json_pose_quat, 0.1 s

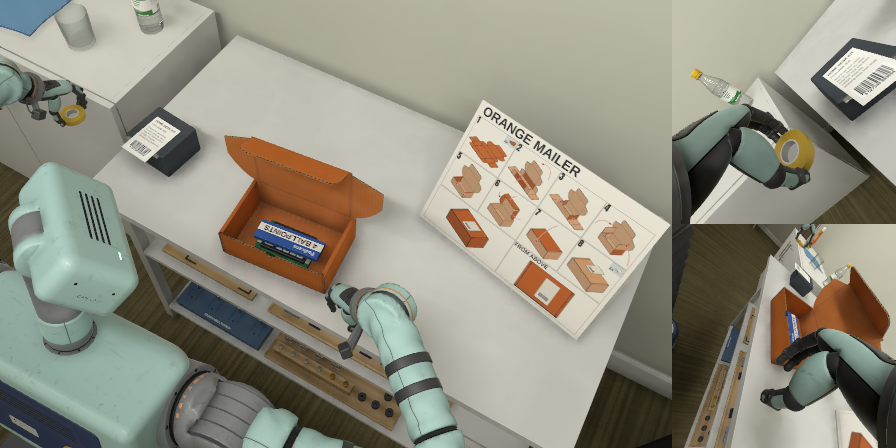R 377 -262 891, 1 1 -100, 50 87 1, 37, tips 13 15 104, 18 64 106, 3 64 106. L 545 498 892, 2 0 -100, -100 8 -2, 47, tips 13 -11 105, 18 -71 105, 3 -70 105. Base. Camera -96 -485 1989, 49 25 -84, 45 -89 0
{"right": {"position": [0.377, -0.262, 0.891], "rotation": [0.002, 0.257, 0.966, 0.006], "gripper": 0.037, "thumb": [0.013, 0.015, 0.104], "index": [0.018, 0.064, 0.106], "middle": [0.003, 0.064, 0.106]}, "left": {"position": [0.545, 0.498, 0.892], "rotation": [0.005, -0.677, 0.736, -0.006], "gripper": 0.047, "thumb": [0.013, -0.011, 0.105], "index": [0.018, -0.071, 0.105], "middle": [0.003, -0.070, 0.105]}, "base": [0.000, 0.000, 0.000]}

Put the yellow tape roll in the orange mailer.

{"right": {"position": [0.383, -0.263, 0.898], "rotation": [0.018, 0.232, 0.973, 0.014], "index": [0.018, 0.064, 0.105], "middle": [0.003, 0.064, 0.105]}, "left": {"position": [0.542, 0.489, 0.896], "gripper": 0.032, "thumb": [0.014, -0.027, 0.102], "index": [0.018, -0.061, 0.105], "middle": [0.004, -0.064, 0.104]}}
